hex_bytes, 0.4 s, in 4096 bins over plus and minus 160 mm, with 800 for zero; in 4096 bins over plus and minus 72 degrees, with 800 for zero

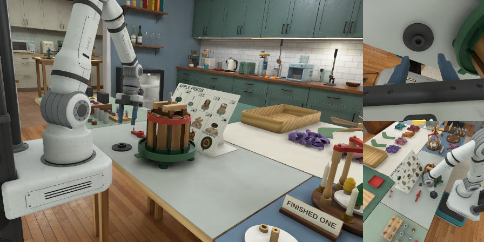R -221 308 1052, -6 97 -24, 96 -1 -28, 52. Base. Camera 428, 2 26 96, 100 -7 0

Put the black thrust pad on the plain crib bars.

82D7729E77F57F97C5877800800800
